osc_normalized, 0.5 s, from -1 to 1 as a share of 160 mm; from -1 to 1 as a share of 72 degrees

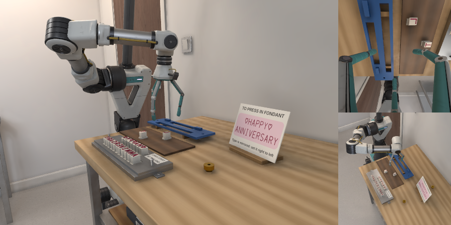R 465 -20 82, -15 -1 -99, -47 -88 8, 122, tips 0 -67 199, 58 34 199, -58 33 200. Camera 1302 -501 268, -84 52 -19, 53 85 -4

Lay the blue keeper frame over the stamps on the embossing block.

[-0.036, 0.225, -0.100, -0.002, -0.004, 0.000, -0.40, 0.000, 0.000, 0.000, 0.000, 0.000, 0.000, 0.000, 0.000, 0.000]
